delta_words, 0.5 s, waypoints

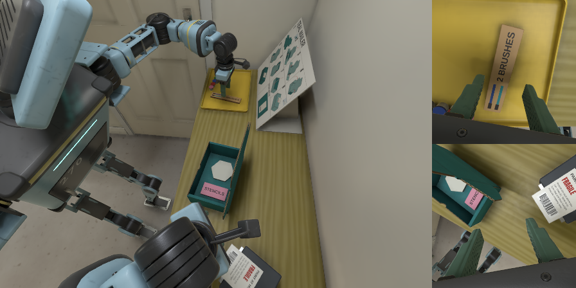R -35 440 74, 10 95 31, 48 23 -85, 58. L 13 605 702, 0 100 0, -36 0 -93, 52. Base. Camera 668, -5 83 55, 100 5 0

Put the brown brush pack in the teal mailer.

R right 0 L left 2 down 44 away 4 cw 1 B500500500
